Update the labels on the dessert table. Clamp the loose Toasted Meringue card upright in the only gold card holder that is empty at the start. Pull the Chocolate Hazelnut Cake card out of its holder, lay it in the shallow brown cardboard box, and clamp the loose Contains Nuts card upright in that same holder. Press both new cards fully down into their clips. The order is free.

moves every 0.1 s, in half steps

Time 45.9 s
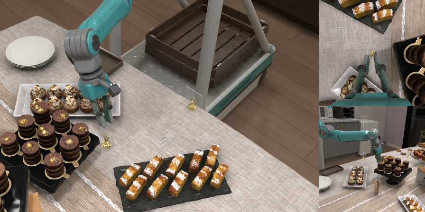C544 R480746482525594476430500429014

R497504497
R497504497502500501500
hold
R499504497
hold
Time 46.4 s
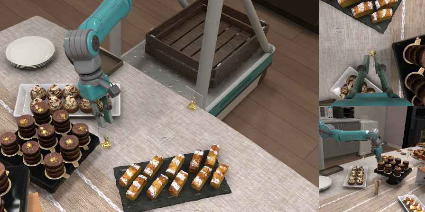C544 R480746482524594476430500429014

hold
R497504497
hold
R497504497
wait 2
R495512496
R491520495
R490528497
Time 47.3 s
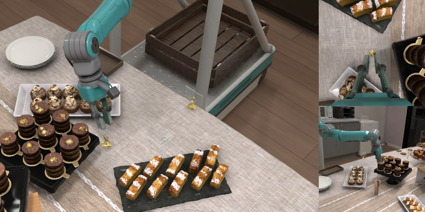C544 R479748482524594476430500429014

R494530498
R499528497
R497522497
R497514497
hold
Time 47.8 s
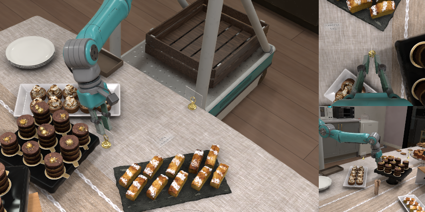C544 R479753482524594476430500429014

R499504497498500499500
R499504497498500499486
hold
hold
R497504497
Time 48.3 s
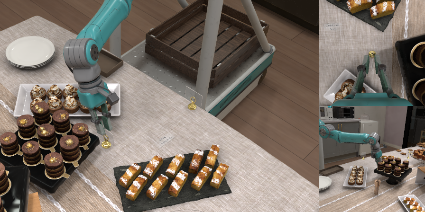C544 R479753482524594475430499429014

hold
hold
hold
hold
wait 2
R497500497
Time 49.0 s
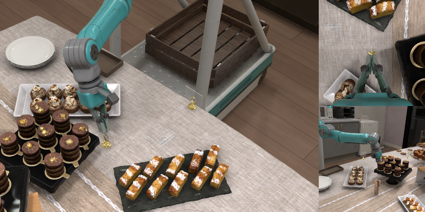C544 R479753482524594475430500429001

R497496497
R497492497
R499490497
R499494497
hold
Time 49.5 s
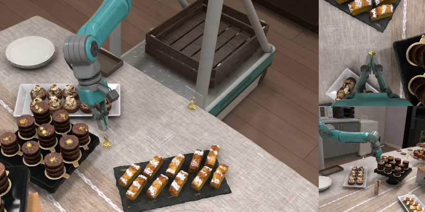C544 R479751482524594475430499429001

hold
R497486497
R497468501
R495460523497500503500
R493460548492498506500
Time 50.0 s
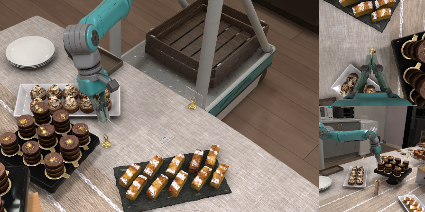C544 R478743485522594473430497429001

R491470573489496509500
R489482587486496512500
R487492599485496514500
R486498611482494515500
R485504619482494517500
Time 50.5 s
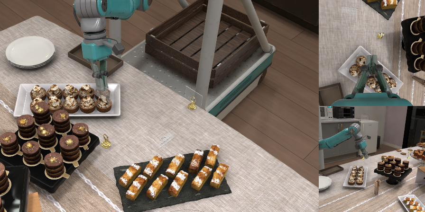C544 R475738512512591459435476428001

R484510621479494519500
R485514619479494519500
R483518618480494517500
R485522619482494517500
R485526619479494519500
